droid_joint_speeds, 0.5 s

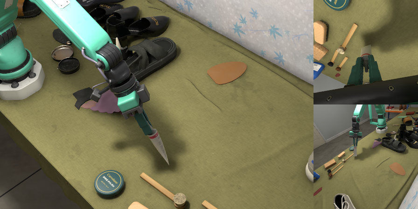R joints -10 28 98 29 -43, 564 100 133, 42 7 -90, -74 61 -29, 13. Camera 1246 -366 1065, -56 42 -72, 67 74 -9

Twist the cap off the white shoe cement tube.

[-0.01, -0.11, 0.62, -1.06, 1.77, 1.00]
